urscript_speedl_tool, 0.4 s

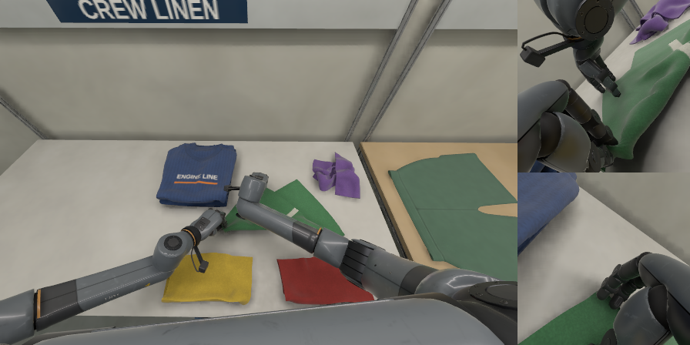R -13 695 444, 0 100 3, 22 -3 97, 54, tips 17 12 124, 27 81 124, 6 82 125, -16 82 121. L -132 670 279, 18 94 28, -48 33 -81, 0, tips 12 -40 123, 24 -51 125, 6 -56 127, -13 -47 121. Base. Head -5 52. Camera 1537, 0 79 61, 100 0 0

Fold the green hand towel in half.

speedl(in_tool([0.000, 0.000, 0.017, 0.00, 0.00, 0.00]), a=5) # right
rq_move(113) # right
set_thumb([0.000, 0.000, 0.000]) # right
set_index([0.000, 0.000, 0.000]) # right
set_middle([0.000, 0.000, 0.000]) # right
set_ring([0.000, 0.000, 0.000]) # right
speedl(in_tool([0.000, 0.000, 0.000, 0.00, 0.00, 0.00]), a=5) # left
rq_move(255) # left
set_thumb([0.000, 0.000, 0.000]) # left
set_index([0.000, 0.000, 0.000]) # left
set_middle([0.000, 0.000, 0.000]) # left
set_ring([0.000, 0.000, 0.000]) # left
set_base([0.000, 0.000, 0.000])
set_head([0.00, 0.00])
